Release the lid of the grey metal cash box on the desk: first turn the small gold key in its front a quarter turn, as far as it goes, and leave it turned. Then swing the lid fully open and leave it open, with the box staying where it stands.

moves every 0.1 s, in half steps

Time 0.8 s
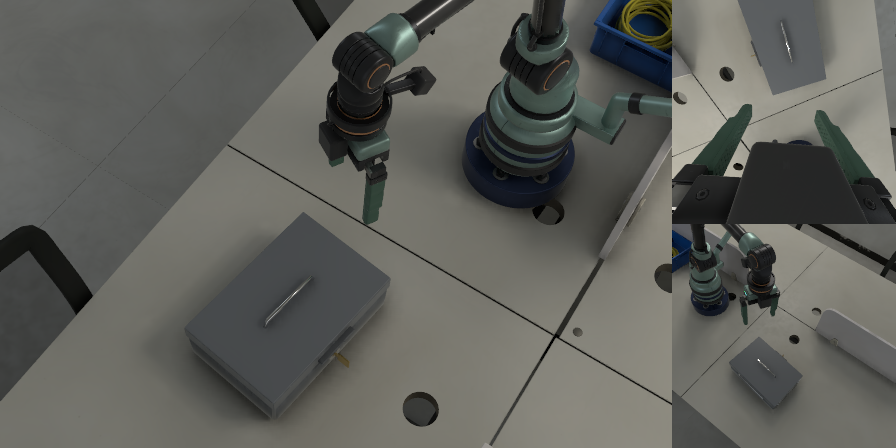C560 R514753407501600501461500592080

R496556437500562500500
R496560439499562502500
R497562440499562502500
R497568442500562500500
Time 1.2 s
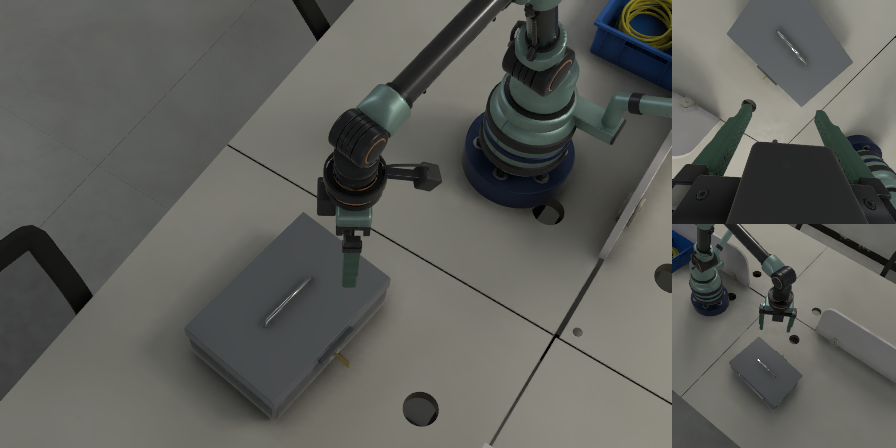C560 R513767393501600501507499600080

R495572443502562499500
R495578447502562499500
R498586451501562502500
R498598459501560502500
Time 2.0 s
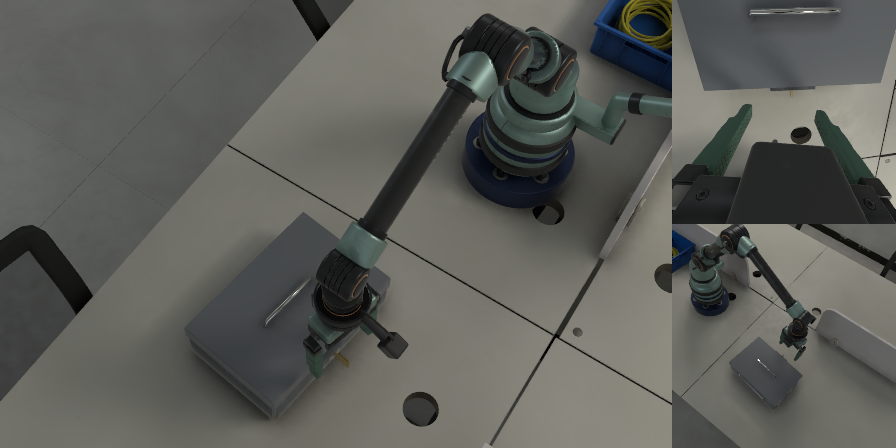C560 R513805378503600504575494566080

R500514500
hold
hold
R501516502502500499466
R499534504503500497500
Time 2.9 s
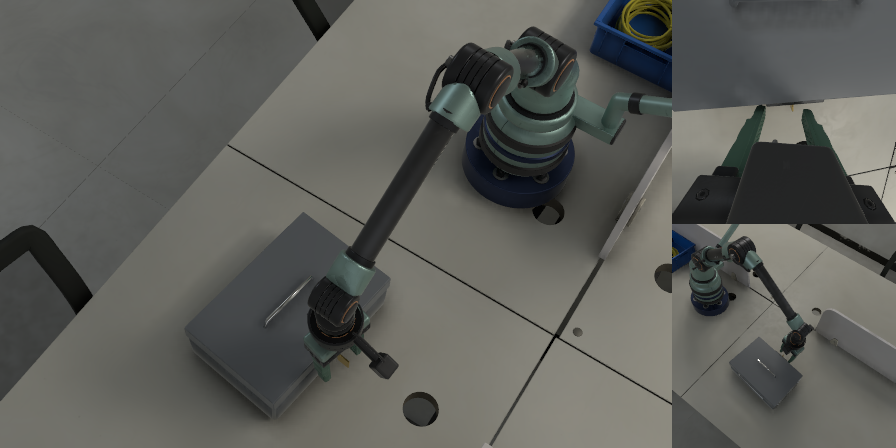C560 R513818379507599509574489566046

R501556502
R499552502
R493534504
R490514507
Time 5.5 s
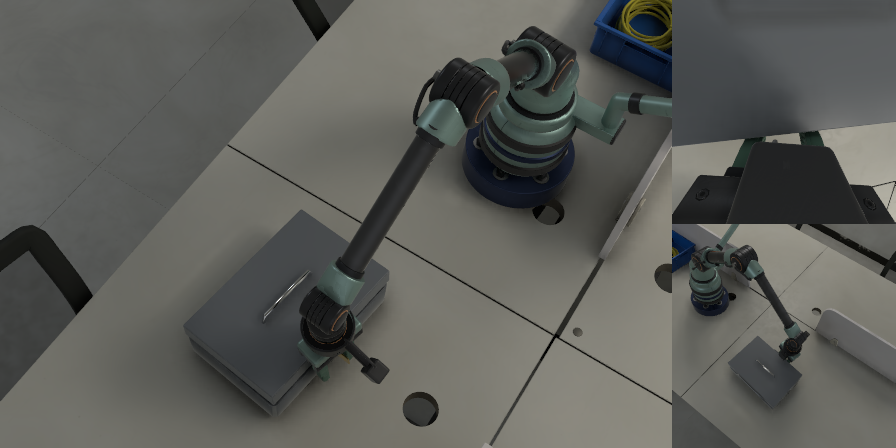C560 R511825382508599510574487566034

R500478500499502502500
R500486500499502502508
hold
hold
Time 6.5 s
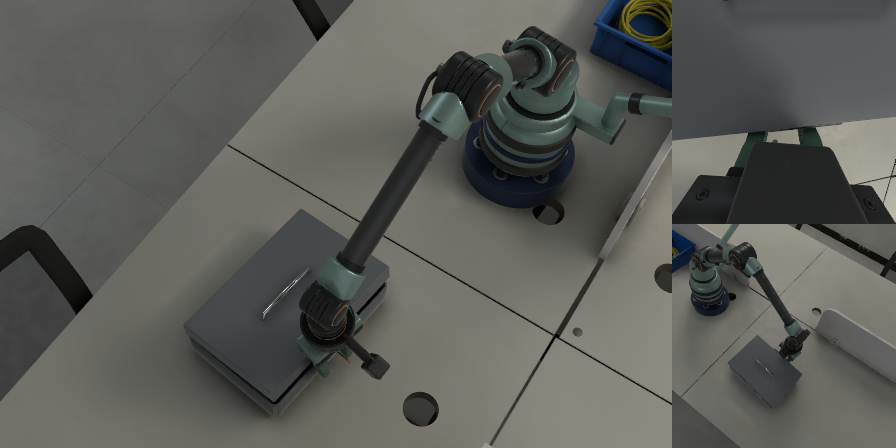C560 R511822381508599510574487566032

R499502496497502503504
R499504496499502502504
R499506498
R499504498
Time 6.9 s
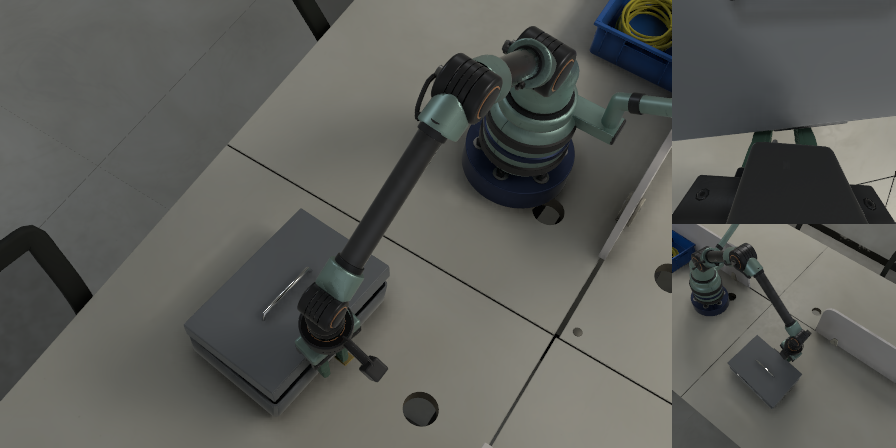C560 R510822381508599510574487566022

hold
R499504496
hold
hold
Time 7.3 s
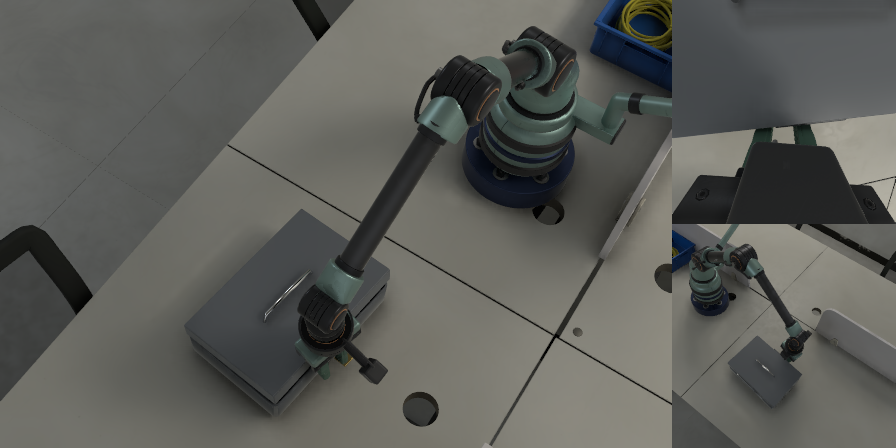C560 R510823380508599510574488566022

R499502498
R499504498
R499508496
R501512496
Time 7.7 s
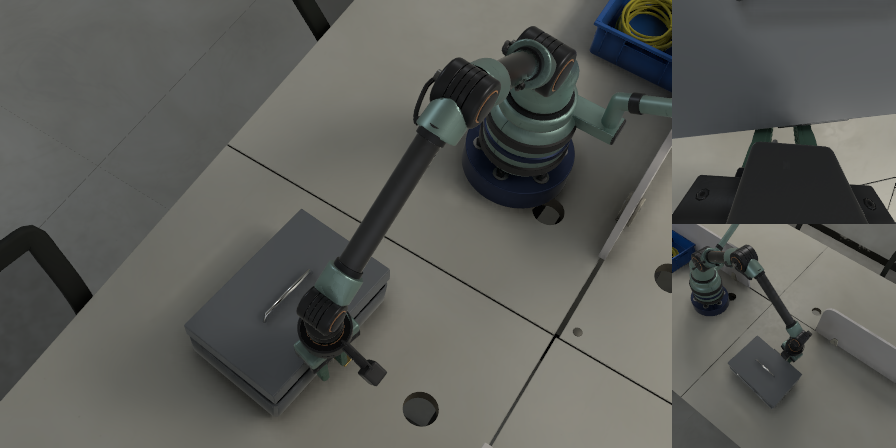C560 R510823380508599510574488566022

R501510496
hold
hold
R504500499498500501532
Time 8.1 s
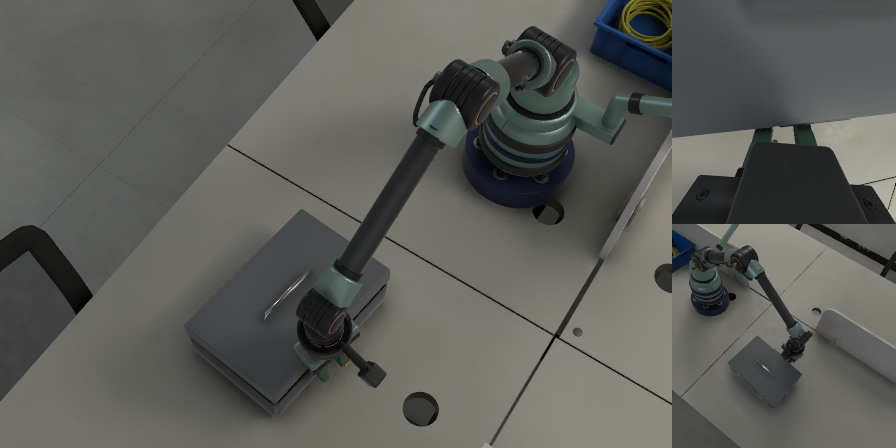C560 R510823379508599510574487566022

R506488498498500501540
R509476502497496503540
R511468507493492504540
R513468515492486507500
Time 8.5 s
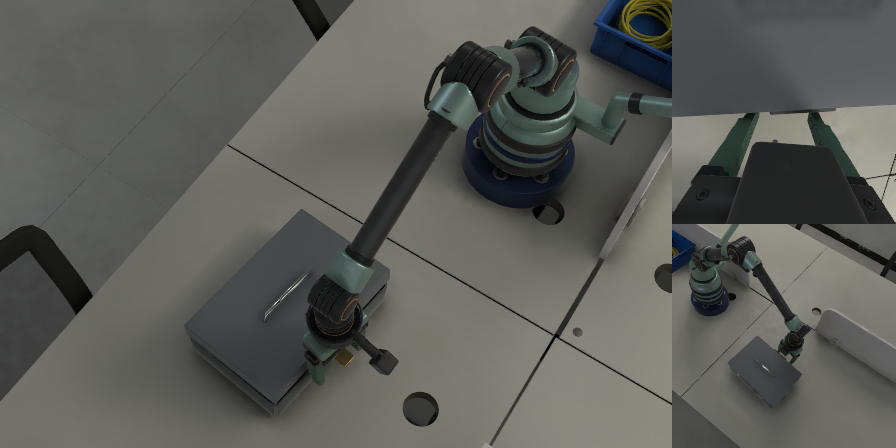C560 R512818380505600506571492570065

R514470519490484507500
R512476517492486507500
R508482512493490504500
R504490507497494503500
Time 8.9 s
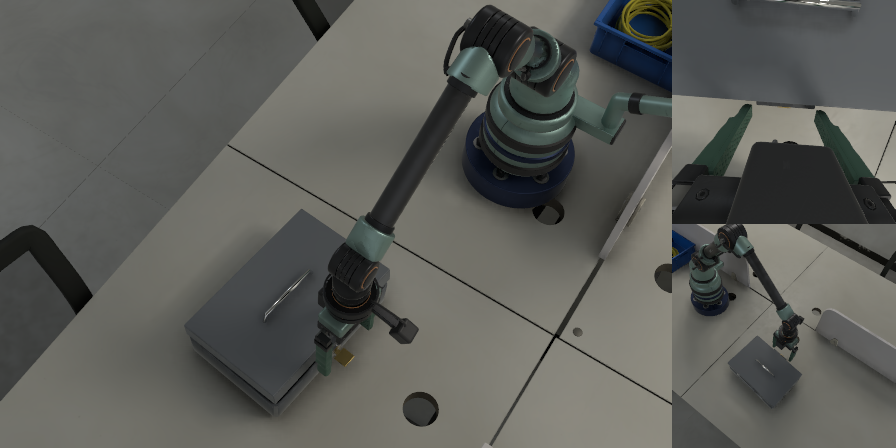C560 R515813383500600500565500576080

hold
hold
hold
R493500504
R488500508
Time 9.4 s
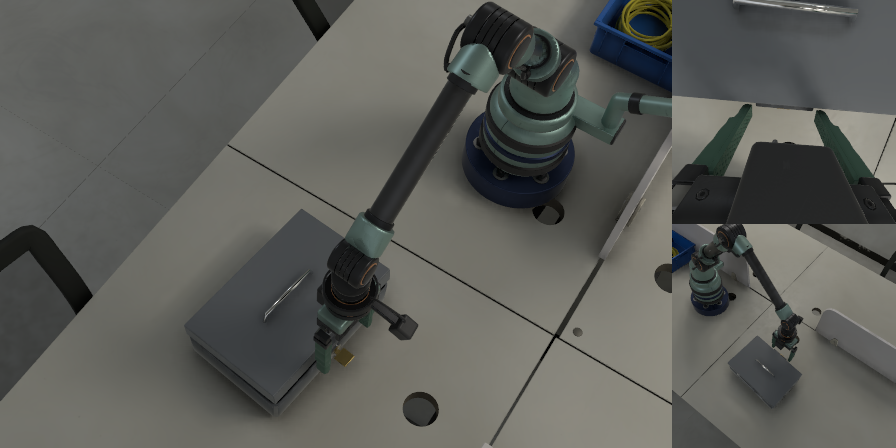C560 R514813384500600500564500577080

R490500507
R493500506
hold
hold
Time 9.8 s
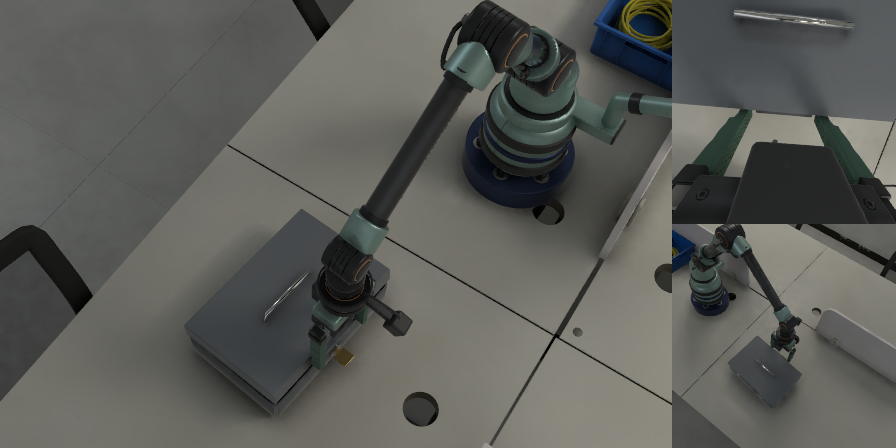C560 R512813385500600500564500577080

R500500500500500500497
hold
hold
R500500500500500500497
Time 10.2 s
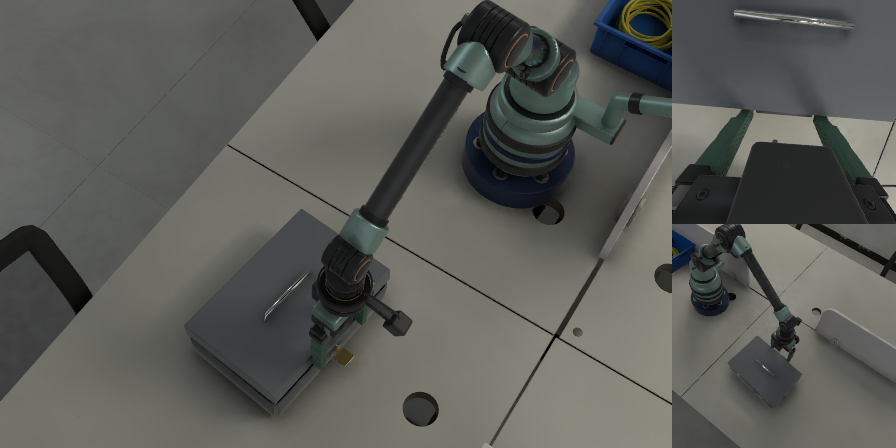C560 R512813385500600500564500577077

hold
R500500500500500500497
hold
R500500500500500500497
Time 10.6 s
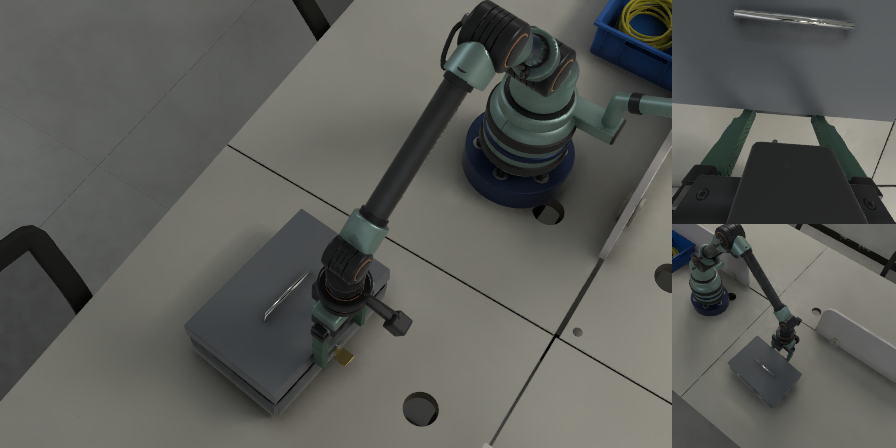C560 R512813385500600500564500577071

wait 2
R500498500
R500490500
R498480499
R494466500
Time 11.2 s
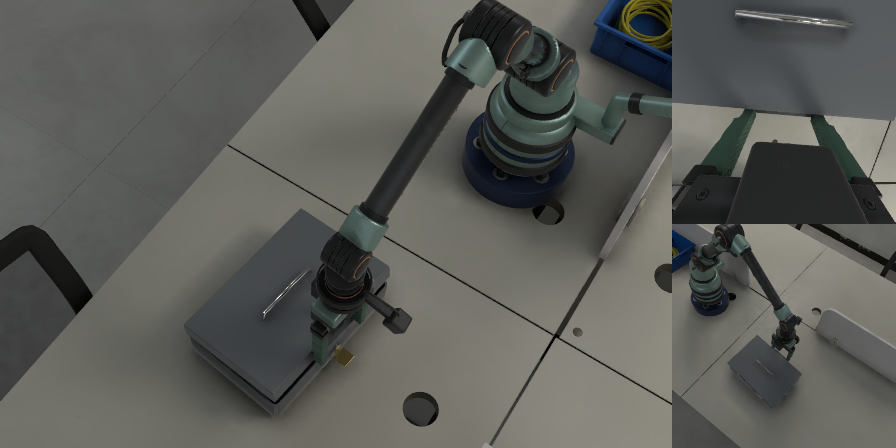C560 R512810385500600500564499577070

R490452503
R483440507498502501500
R478434511
R472430519
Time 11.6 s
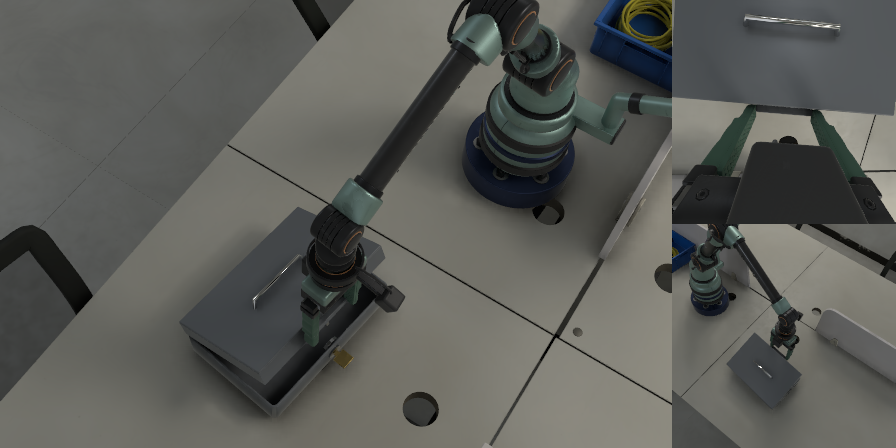C560 R508797388500600500565500576070

R464428525
R456430534
R449436540
R445444546
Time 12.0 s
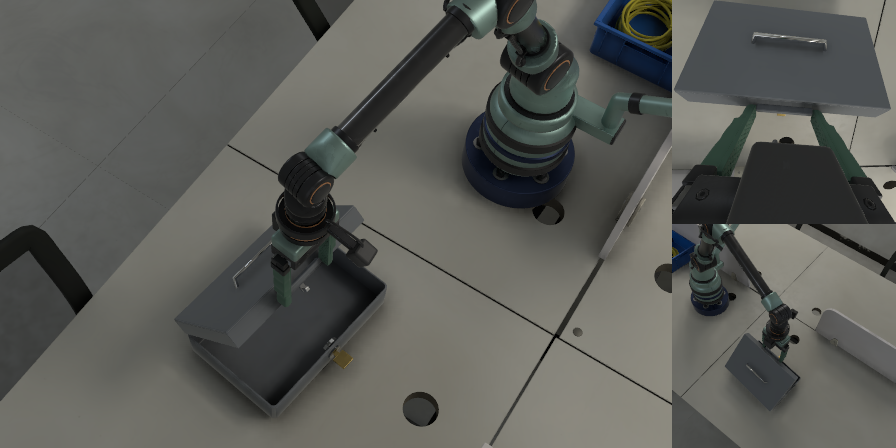C560 R500784394500600500565500576070

R440452549
R436464553
R433472556
R436484553
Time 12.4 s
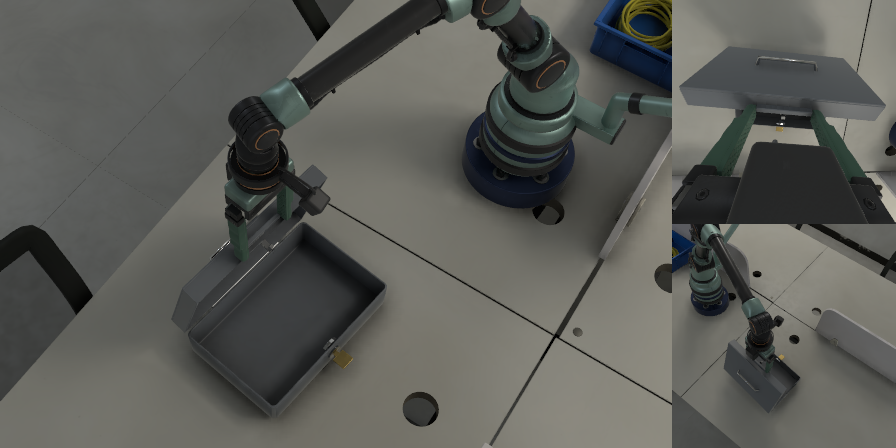C560 R485775408500600500565499576070

R442492549
R450500542
R456504534
R466504527500500500500
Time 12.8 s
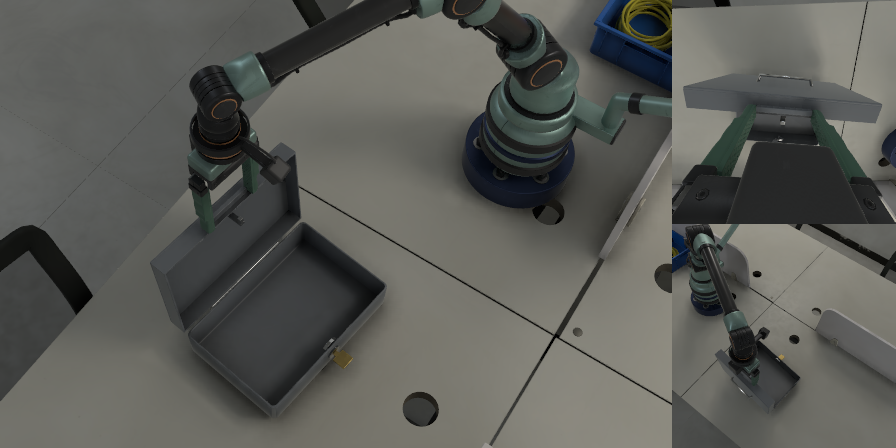C560 R474775417501600500565499576070

R473504521
R478504517
R483502513
R492500507
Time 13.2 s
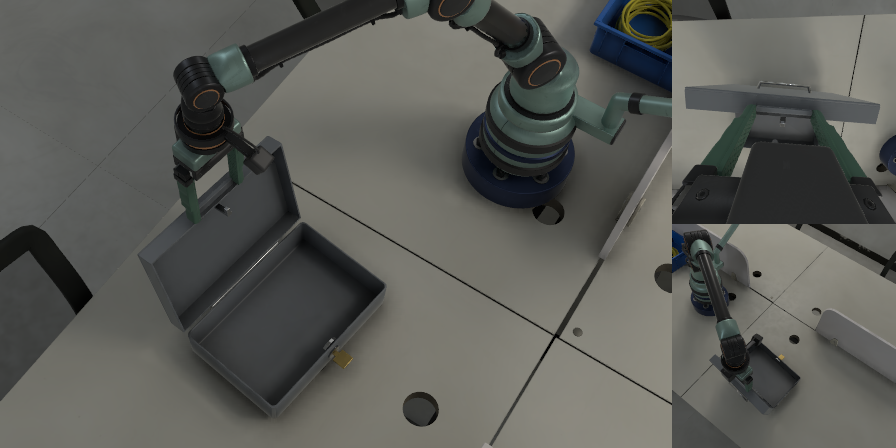C560 R470776420501600500565499576070

hold
hold
R500498500500500500510
hold
hold
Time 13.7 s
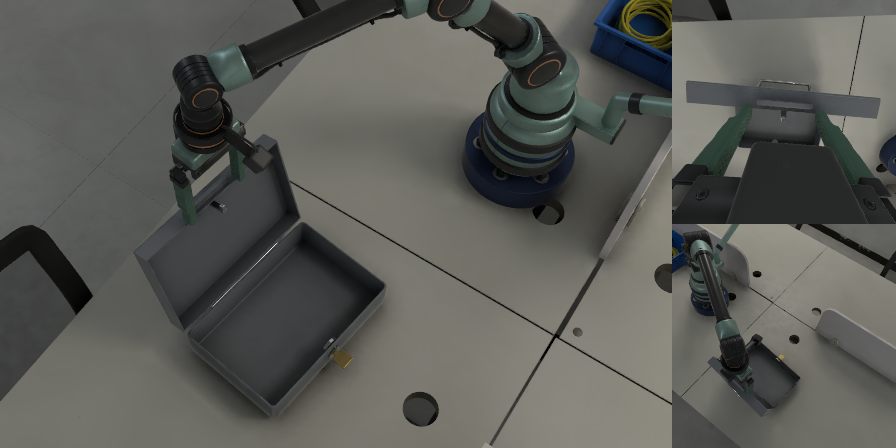C560 R470776420500600500565500576080

hold
R500490500
R500470500
R516456497500498500500
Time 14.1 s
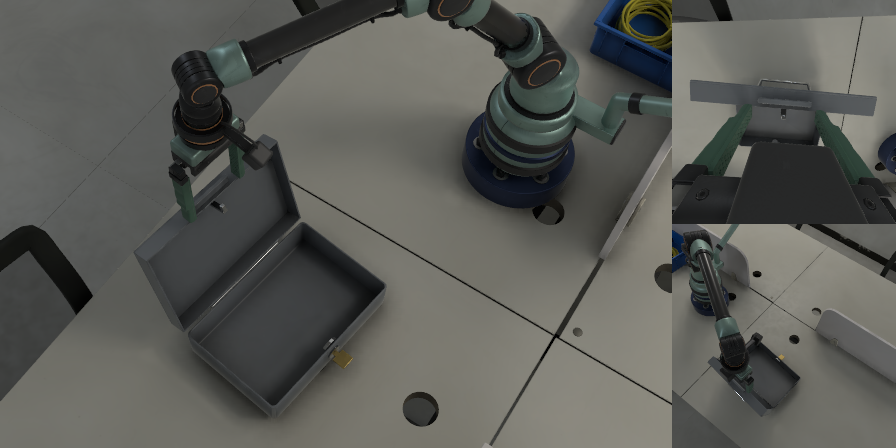C560 R470773420500600500565500576080

R543450496500496500500
R563456494500492500500
R575466492500490500500
R571476493500490500500
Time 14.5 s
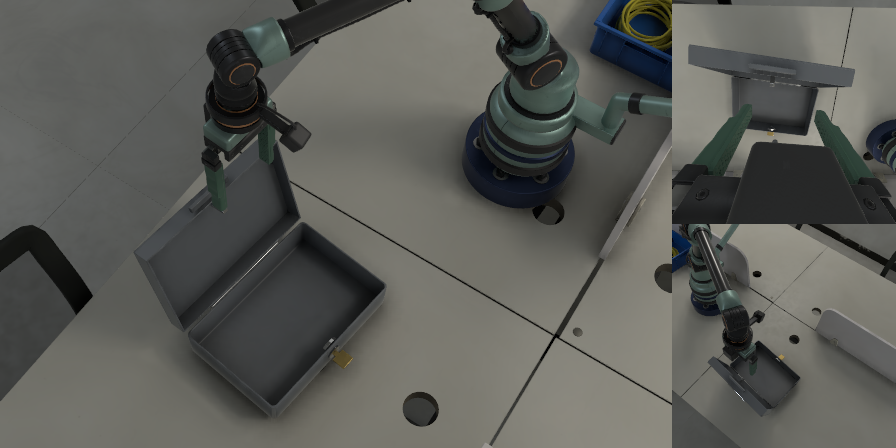C560 R482763419500600500561500579080

R553484495500492500500
R530492497
hold
hold
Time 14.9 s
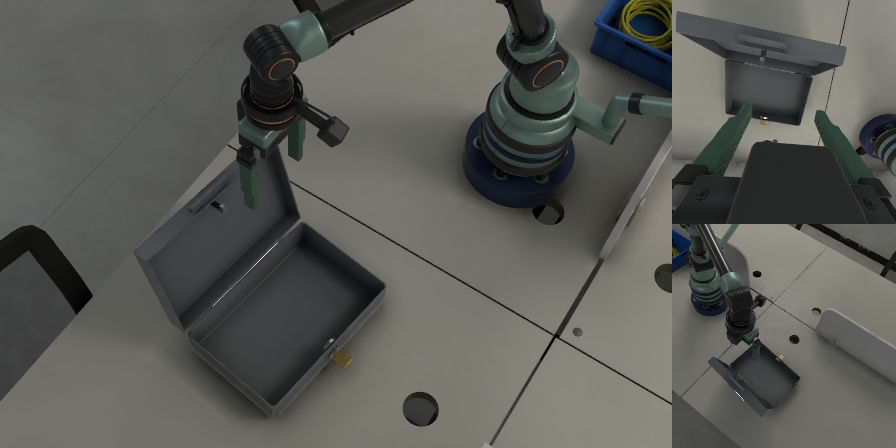C560 R490761418499600500558501582080

hold
hold
hold
hold
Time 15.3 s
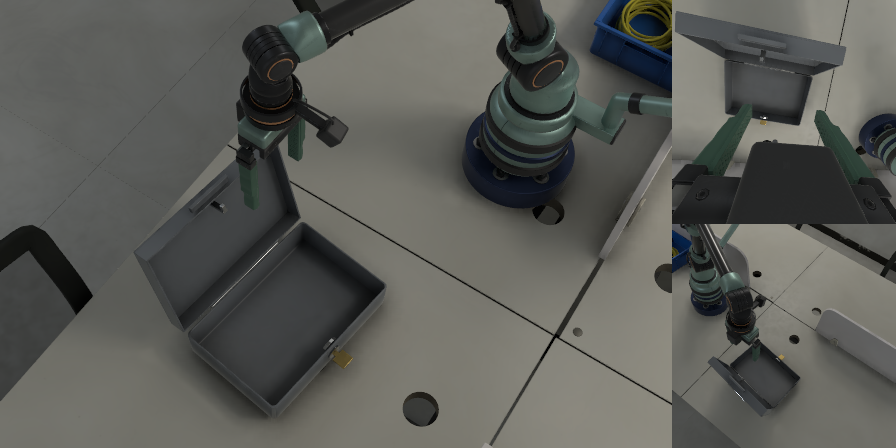C560 R490761418500600500558500582080

hold
hold
hold
hold
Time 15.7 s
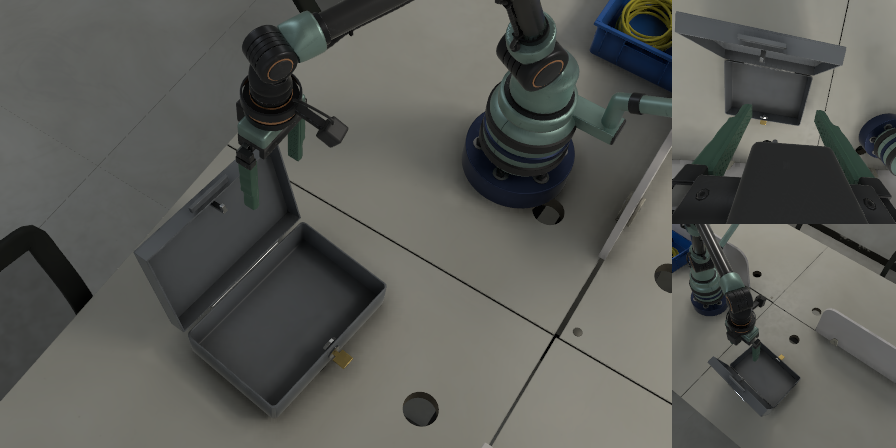C560 R490761418500600500558500582080

done
